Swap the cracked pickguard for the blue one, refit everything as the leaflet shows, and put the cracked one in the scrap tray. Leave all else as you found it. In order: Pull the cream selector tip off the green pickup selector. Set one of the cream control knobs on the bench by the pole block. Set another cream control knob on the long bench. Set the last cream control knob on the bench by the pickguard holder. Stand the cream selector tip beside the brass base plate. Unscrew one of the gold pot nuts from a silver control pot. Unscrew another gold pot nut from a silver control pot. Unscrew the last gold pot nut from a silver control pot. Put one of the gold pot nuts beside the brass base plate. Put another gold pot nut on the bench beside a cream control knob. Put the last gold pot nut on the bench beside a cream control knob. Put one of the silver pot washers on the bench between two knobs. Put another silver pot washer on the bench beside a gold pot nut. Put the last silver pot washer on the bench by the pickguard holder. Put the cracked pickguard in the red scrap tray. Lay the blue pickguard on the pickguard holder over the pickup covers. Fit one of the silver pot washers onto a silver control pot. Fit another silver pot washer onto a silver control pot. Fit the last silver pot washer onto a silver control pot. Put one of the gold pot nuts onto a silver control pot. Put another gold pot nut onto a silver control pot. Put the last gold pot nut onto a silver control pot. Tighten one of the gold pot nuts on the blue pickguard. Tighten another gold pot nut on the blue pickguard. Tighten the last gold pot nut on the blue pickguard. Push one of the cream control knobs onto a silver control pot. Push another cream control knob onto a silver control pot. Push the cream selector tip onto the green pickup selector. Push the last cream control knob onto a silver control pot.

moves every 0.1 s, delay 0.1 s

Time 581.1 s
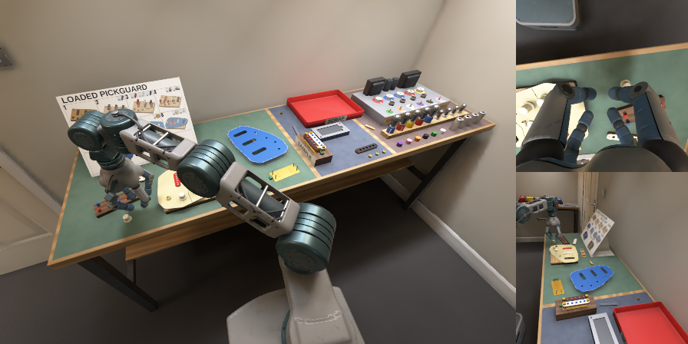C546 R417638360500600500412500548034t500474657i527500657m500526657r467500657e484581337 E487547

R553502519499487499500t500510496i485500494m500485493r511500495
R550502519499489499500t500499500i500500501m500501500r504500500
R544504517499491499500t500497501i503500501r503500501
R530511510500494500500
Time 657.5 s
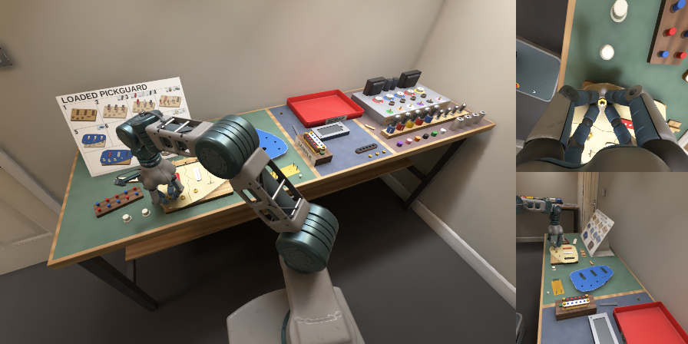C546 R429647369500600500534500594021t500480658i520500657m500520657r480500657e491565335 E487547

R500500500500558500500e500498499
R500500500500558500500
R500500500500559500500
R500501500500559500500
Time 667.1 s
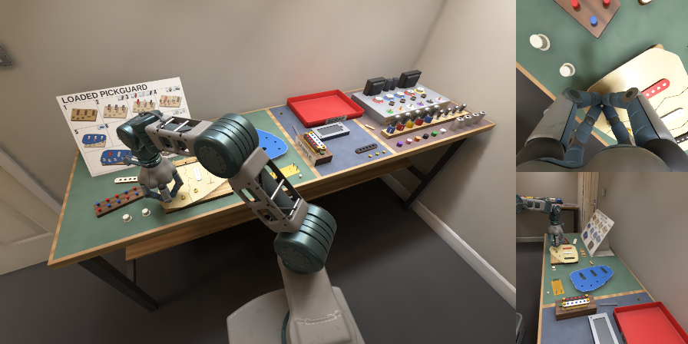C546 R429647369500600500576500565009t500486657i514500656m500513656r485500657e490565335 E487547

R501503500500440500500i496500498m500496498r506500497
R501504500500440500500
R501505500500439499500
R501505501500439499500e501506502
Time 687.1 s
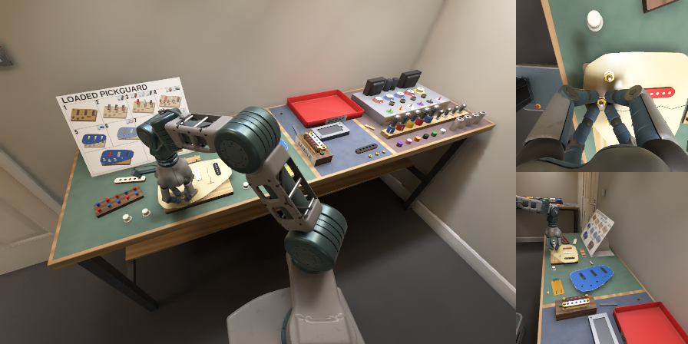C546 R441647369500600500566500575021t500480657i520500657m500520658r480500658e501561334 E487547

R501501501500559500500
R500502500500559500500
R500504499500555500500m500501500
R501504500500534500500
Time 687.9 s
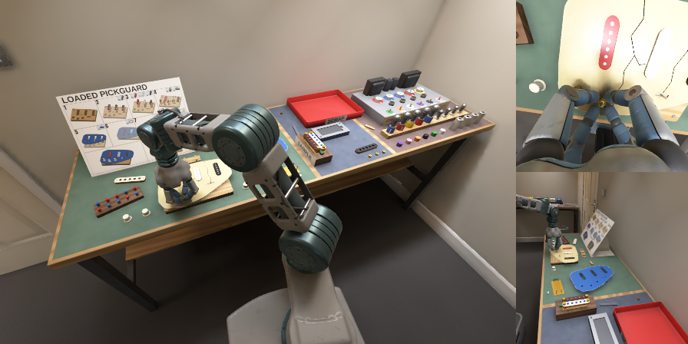C546 R441647369500600500597500476020t500480657i519500657m500519657r481500657e500559334 E487547

hold
Rt500505500i495500500m500496500
Rt500506500i500500499m500495500r506500500
Rt500506500m500494500r501500500
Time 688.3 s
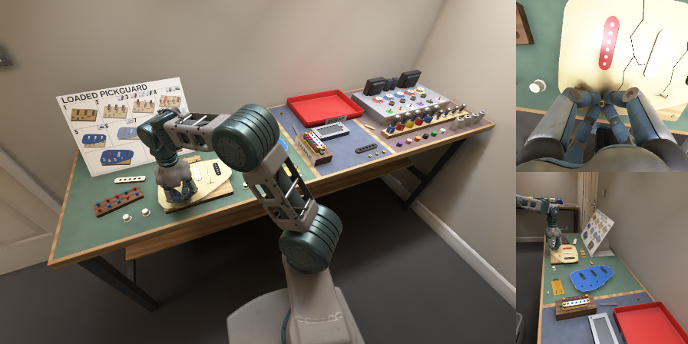C546 R441647369500600500597501476011t500486658i515500658m500516658r485500658e500559334 E487547

R501504500t500501499i498500499m500499499r502500499
Rt500503498i493500498m500494497r506500497
Rt500505496i490500497m500492495r509500495
R501504500500495499500i493500497r508500496
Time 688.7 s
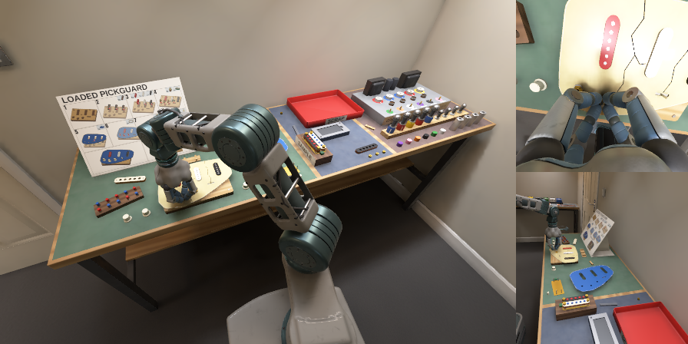C546 R441647369499600500597501476009t500486658i514500657m500515657r486500657e500559334 E487547

R501504500500475499500
R500504500500453500500t500504498r506500497
R501504500500442500500e503506503
R501504500500440500500
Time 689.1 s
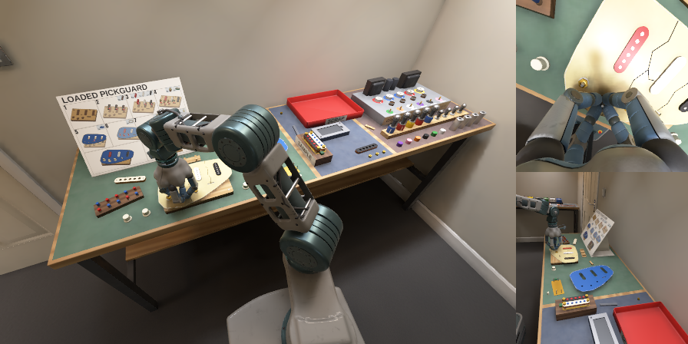C546 R441647369500600500594500533008t500487657i513500656m500514657r487500657e501560334 E487547

R501504501500440500500
R500504501500439499500
R500504501500439499500
R500504500500440500500
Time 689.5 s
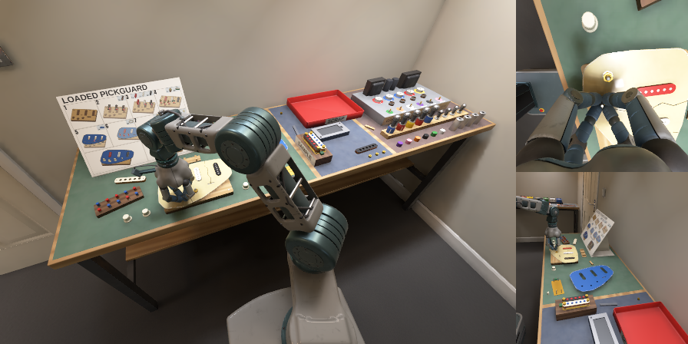C546 R441647369500600500534500594008t500487657i513500656m500514657r486500657e501561334 E487547

R500504500500440500500
R500504500500440499500e501506501
R500504500500440499500e501507502
R500504500500439499500
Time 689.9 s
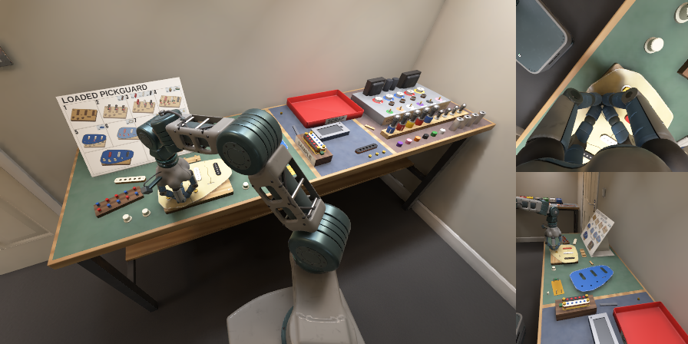C546 R441647369500600500449499586008t500487657i513500656m500514657r487500657e502562334 E487547

R500504500500439500500
R500504500499440500500
R500504500500440499500
R500504500500440499500
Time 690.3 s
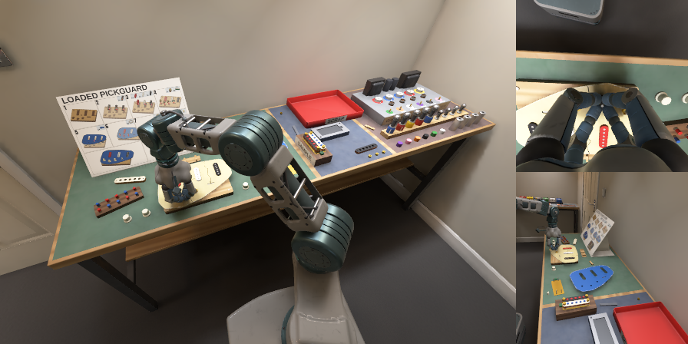C546 R441647369500600500401500515008t500487657i513500656m500514657r487500657e502563335 E487547

R500504500500440500500
R500504500500439500500e501506501
R500504499500439499500
R500504499500440499500m499494497
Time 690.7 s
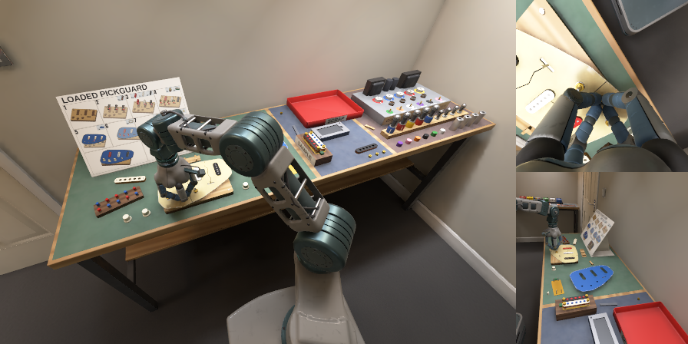C546 R441646369500600500426500433008t500487657i513500656m500514657r486500657e502564335 E487547

R500504500500440500500
R501504499500439500500
R500504499500439500500
R500504499500440499500
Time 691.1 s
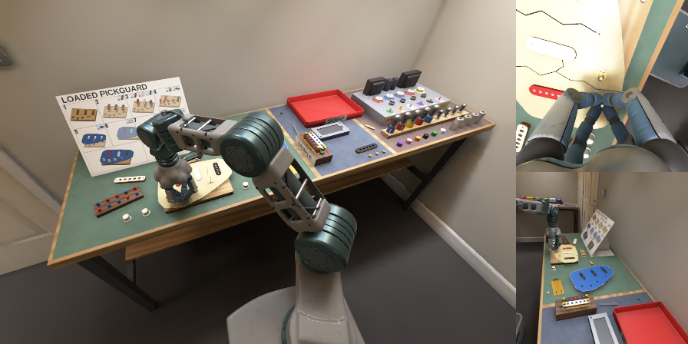C546 R441646369499600500506500400009t500487657i513500656m500514657r487500657e503564335 E487547

R501504499500440499500
R501504499500444500500e502505501
R501504499500464500500m499494497
R501504500500486500500m499494497
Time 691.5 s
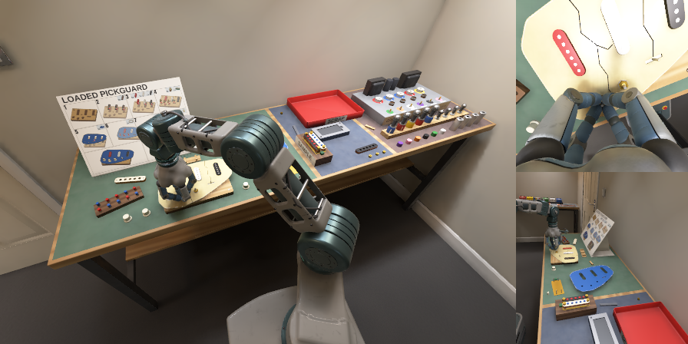C546 R441647369499600500571501429008t500487657i513500656m500514657r487500657e503566335 E487547

Rm499494498
Ri494499497m499494497
R501504500500503499500t500504498i495500498m499495498r504500498
R501502500500524499500t500501499i499500499m500498499r501500499
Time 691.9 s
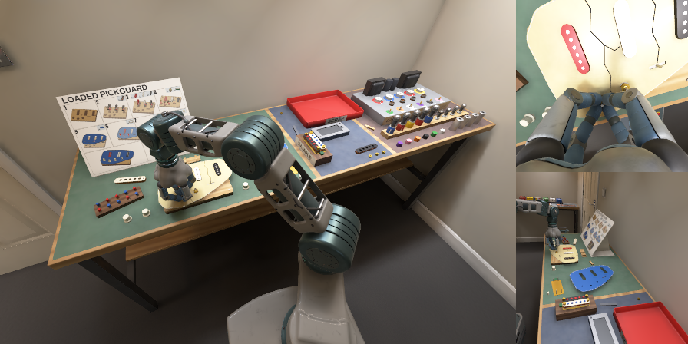C546 R441647369500600500571501430009t500487657i513500656m500514657r487500657e503566335 E487547

R501500500499546500500t500499500i501500500m500501500r499500500
R501500500499556500500t500496500i503500500m500504500r497500500
R500501499500558500500t500495500i504500500m500505500r496500500
R500501499500559500500i504500500m500503500
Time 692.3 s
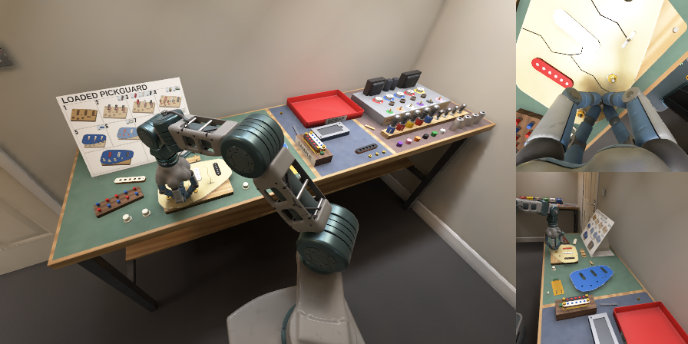C546 R441647369500600500502500400015t500484657i516500656m500517657r484500657e503564335 E487547

R500500500500559500500e500501500
R500499501500559500500t500498500
R500500500500559500500i502500500m500501500r499500500
R500500500500559500500t500499501i502500501
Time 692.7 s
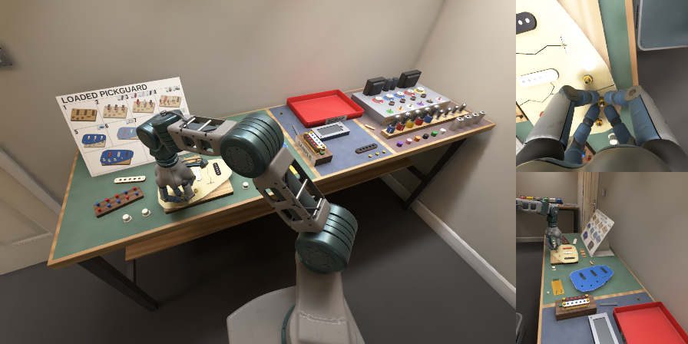C546 R441647369500600500424500435019t500481657i518500656m500519657r481500657e503564335 E487547

R500500500499559500500
R500500500499559500500r499500501
R500500500500559500500
R500500500500558500500r499500500e500500500
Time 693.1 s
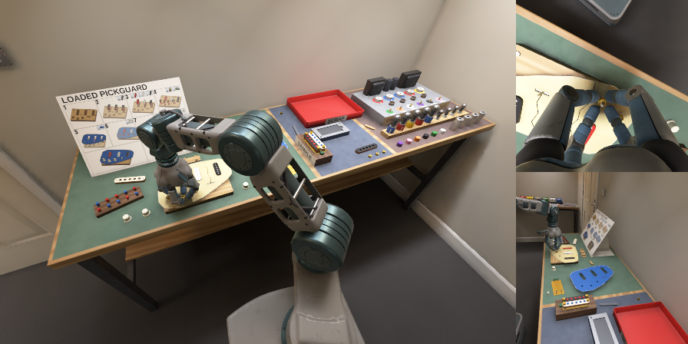C546 R441647369500600500402500519020t500480658i520500657m500519657r480500658e502562334 E487547

R500500500500558500500
R501500500500559500500
R500500500500559500500
R500500500500559500500
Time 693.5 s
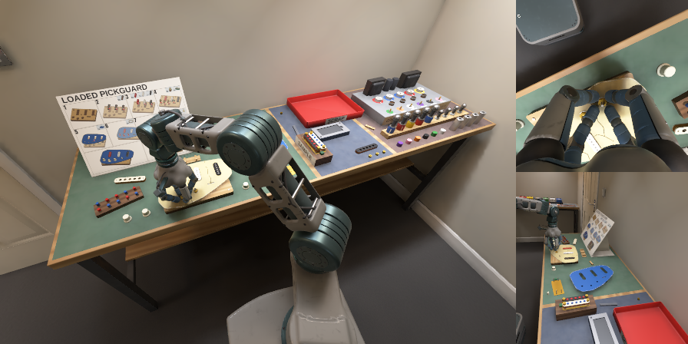C546 R441647369500600500452500588020t500480658i520500657m500519657r480500657e501562334 E487547

R500500500500559500500
R500500500500559500500e501500500
R500500500500559501500
R501500500500558501500
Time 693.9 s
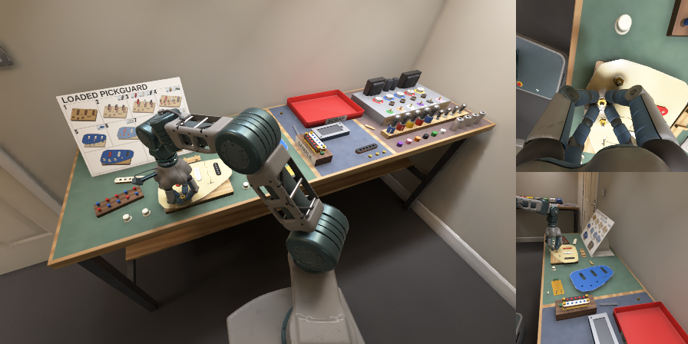C546 R441647369500600500538500593020t500480658i520500657m500519657r480500657e501561334 E487547

R500500500500558500500
R500500500500559500500
R500500500500559500500
R500502500500559500500
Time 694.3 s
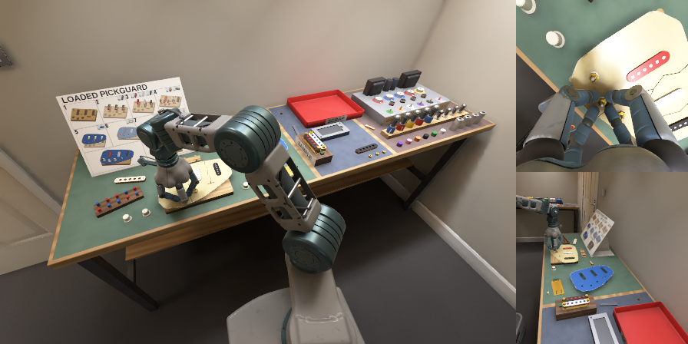C546 R441647369500600500595500530020t500480658i520500657m500519657r480500657e500560334 E487547

R500503500500555500500e499501501
R500503500500534500500t500499500
R501503501500512500500
hold
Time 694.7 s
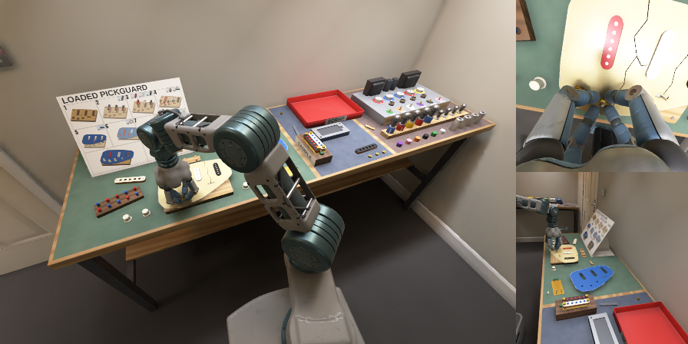C546 R441647369499600500597501478019t500481657i519500657m500519657r480500657e500560334 E487547

R501503500t500498501m500501501
Rt500504501i496500501m500497501r504500501
hold
Rt500505500i496500500m500496500r504500500
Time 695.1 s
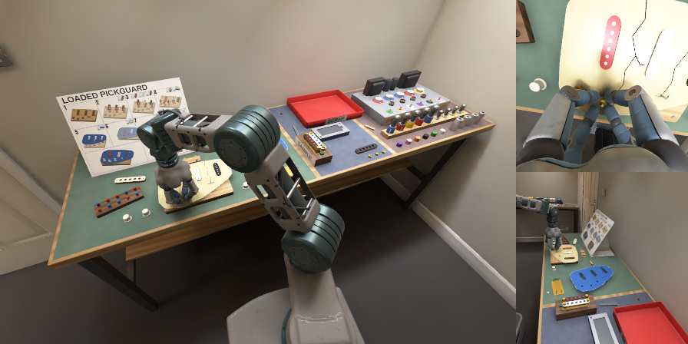C546 R441647369499600500597501477015t500483658i517500658m500518658r483500658e500560334 E487547

Rt500506500i494500500m500495500r505500500
Rt500506500i499500500m500495500r505500500
Rt500501499i499500499m500499499r501500499
Rt500503497i494500496m500494496r506500496
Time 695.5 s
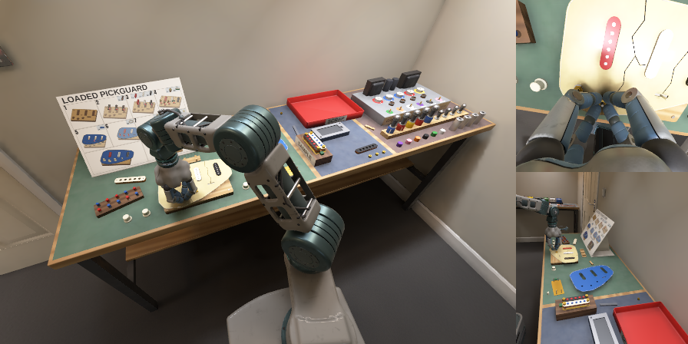C546 R441647369499600501597501477009t500487659i516500658m500515658r485500658e500560334 E487547

Rt500505496i491500495m500492495r508500495
R501503500500496499500
R501503500500475499500m500493497r507500497
R501503500500453499500i493500497
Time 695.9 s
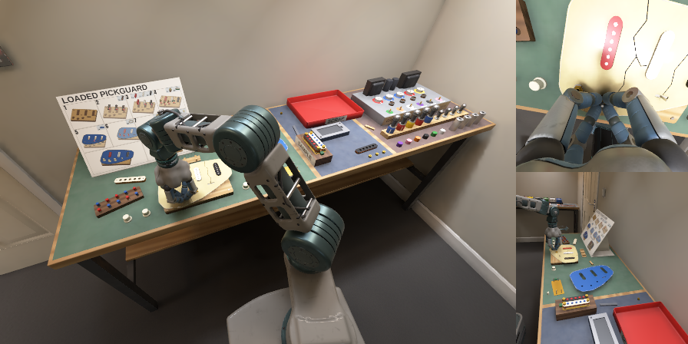C546 R441647369500600501600500492008t500487657i515500657m500515657r486500657e500560334 E487547

R501503500500442500500
R501503500499440500500
R501503500500440499500
R501503500500439499500
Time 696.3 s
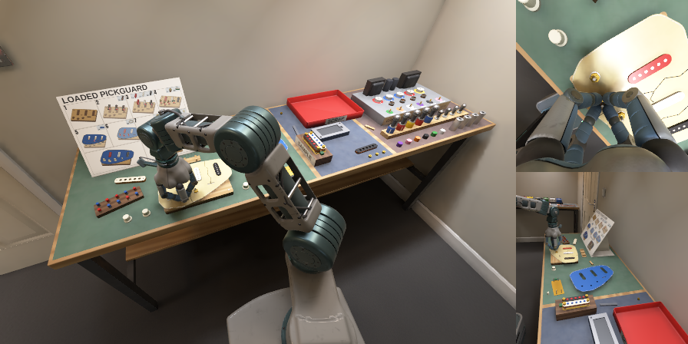C546 R441647369500600500571500571009t500487657i515500657m500515657r486500657e501560334 E487547

R501503500500439500500e502506502
R500503501500440500500
R500503501500440500500
R500503500500440499500
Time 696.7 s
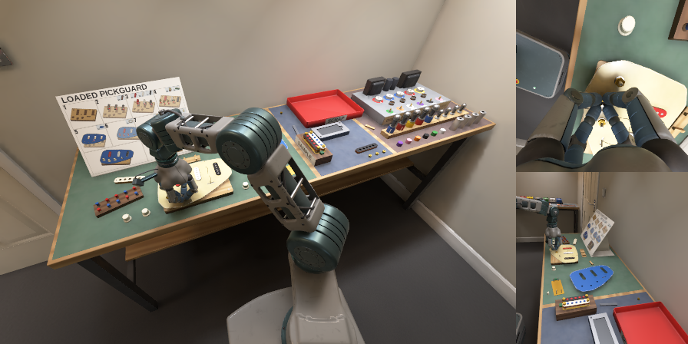C546 R441647369500600500490500599008t500487657i514500657m500515657r486500657e501561334 E487547

R500503500500440499500
R500503500500440500500
R500503500500439500500
R500503500500439500500e502506502
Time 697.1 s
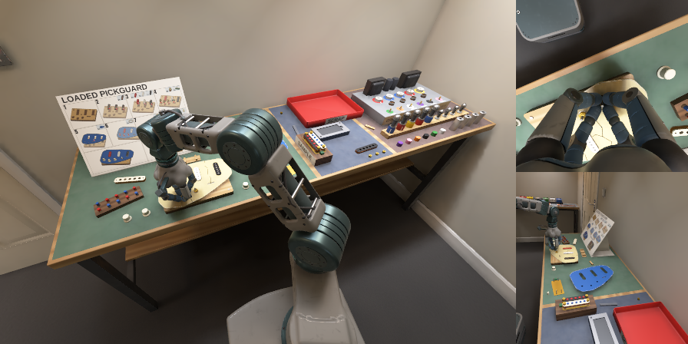C546 R441647369499600500416499555008t500487657i515500657m500515657r485500657e502562334 E487547

R500503500500440499500
R500503500500440499500
R500503500500440499500
R500503500500439500500
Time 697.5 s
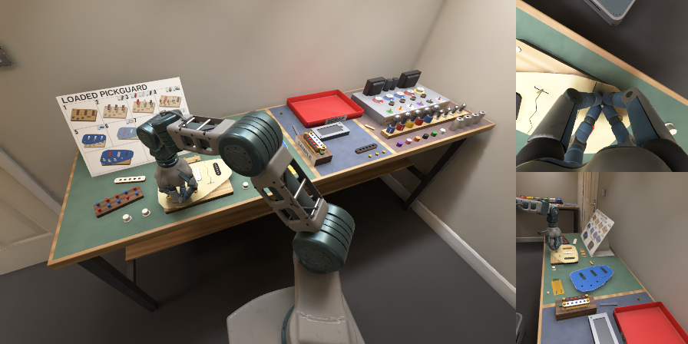C546 R441647369500600500404500470009t500487657i515500657m500515657r486500657e502563335 E487547

R500503500500439500500
R500503499500440500500
R500503499500440499500e501506500
R500503499500440499500
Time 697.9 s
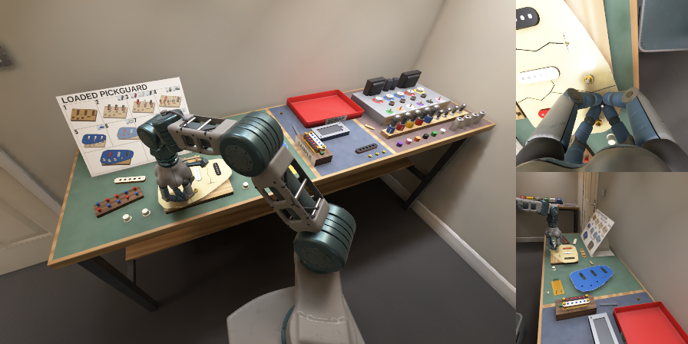C546 R441647369500600500463500407008t500487657i515500657m500515657r485500657e503564335 E487547

R501503499500440500500
R501503499500439500500
R501503499500439500500
R500504500500444499500
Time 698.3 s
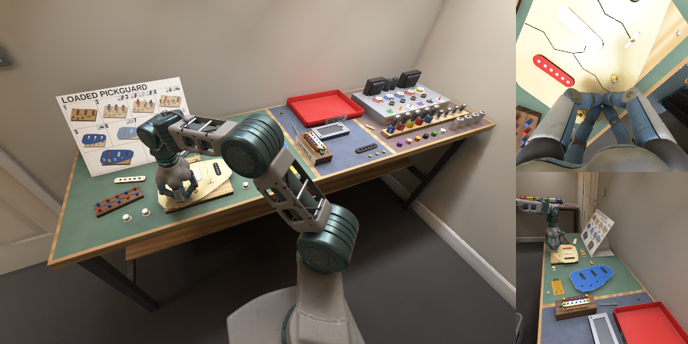C546 R441647369499600500538500408008t500487657i514500657m500515657r485500657e503565335 E487547

R501503500500464499500
hold
R501504500500497500500
hold
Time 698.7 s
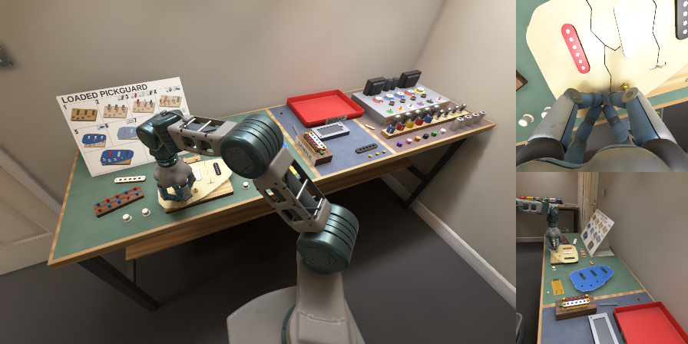C546 R441647369500600500573500432009t500487657i514500657m500515657r485500657e503565335 E487547

hold
R501501500500524500500t500503499i495500498m500494498r505500498
R501499500500549500500t500501499i498500499m500498499r502500499
R501499500499558500500t500499500i501500500m500501500r499500500e501501501
R500500500499559500500t500497500i503500500m500504500r497500500
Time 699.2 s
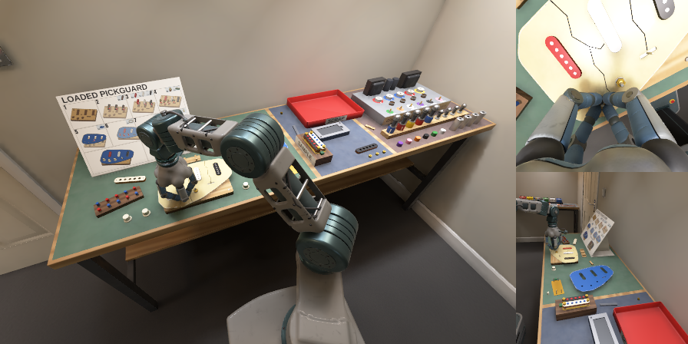C546 R441646369500600500535501406008t500487657i515500657m500515657r485500657e503565335 E487547

R500501500500559499500t500495500i505500500m500505500r495500500
R499501499500559499500i504500500
R500500499500559500500t500497500
R501500500500559500500t500498500
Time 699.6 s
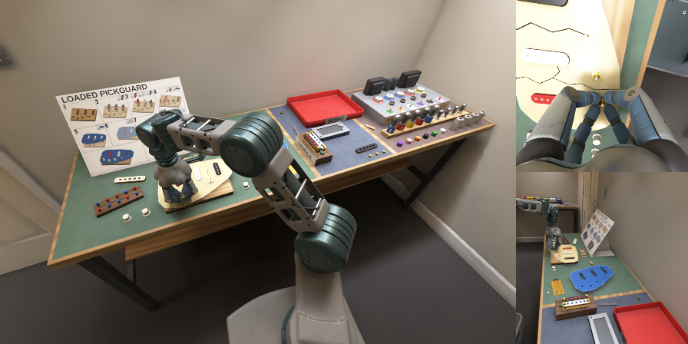C546 R441646369500600500459500409017t500483657i518500657m500519657r482500657e502564335 E487547

R500500501500559500500e500501501
R500500500500559500500
R501500500500559500500t500499500i501500500
R500500500500558500500t500499501
